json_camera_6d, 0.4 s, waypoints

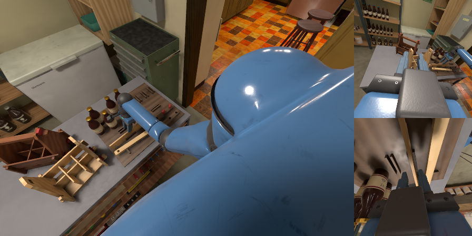R -298 62 887, -18 68 71, 72 58 -37, 30. L -452 396 262, -53 -64 56, 84 -48 25, 26. Base. Camera 878, 0 -54 -84
{"right": {"position": [-0.298, 0.062, 0.887], "rotation": [0.669, -0.447, 0.593, 0.721, 0.585, -0.372], "gripper": 0.030}, "left": {"position": [-0.452, 0.396, 0.262], "rotation": [-0.109, -0.601, -0.792, 0.843, -0.478, 0.246], "gripper": 0.026}, "base": [0.000, 0.000, 0.000]}

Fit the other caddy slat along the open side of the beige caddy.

{"right": {"position": [-0.302, 0.085, 0.914], "rotation": [0.669, -0.447, 0.593, 0.721, 0.585, -0.372], "gripper": 0.030}, "left": {"position": [-0.452, 0.396, 0.262], "rotation": [-0.110, -0.601, -0.792, 0.843, -0.478, 0.246], "gripper": 0.026}, "base": [0.000, 0.000, 0.000]}
